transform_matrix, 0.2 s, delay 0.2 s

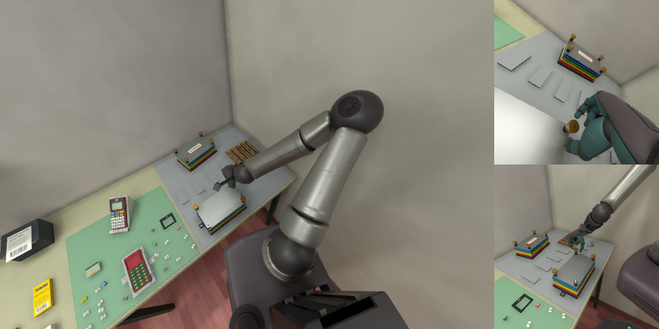R 429 95 960, 0 -1 -100, 95 30 0, 24, tips 15 20 124, 15 73 125, 7 44 71, -10 40 62, -22 40 56. Base. Camera 13 132 1640, 58 -17 -80, -28 -96 0
matrix: -0.303 0.953 0.000 0.429 0.953 0.302 -0.007 0.095 -0.006 -0.002 -1.000 0.960; gripper: 0.024; thumb: 0.015 0.020 0.124; index: 0.015 0.073 0.125; middle: 0.007 0.044 0.071; ring: -0.010 0.040 0.062; little: -0.022 0.040 0.056
base: 0.000 0.000 0.000

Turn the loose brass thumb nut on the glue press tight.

matrix: -0.302 0.953 0.001 0.406 0.953 0.302 0.001 0.073 0.001 0.002 -1.000 0.961; gripper: 0.023; middle: 0.007 0.044 0.074; ring: -0.010 0.040 0.065; little: -0.022 0.040 0.058
